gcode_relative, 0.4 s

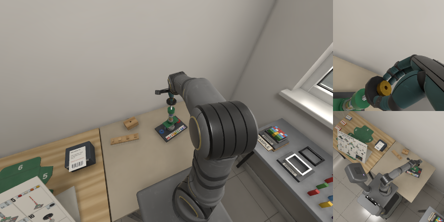R 485 -109 264, 3 2 -100, 91 -41 2, 33, tips 12 17 104, 18 62 105, 4 62 105. Base. Camera 11 127 750, 62 -27 -74, -40 -92 0

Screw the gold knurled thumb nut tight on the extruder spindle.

G91 G1 X0.1 Y-0.5 Z0.0 A0.0 B0.0 C29.3 S32.8
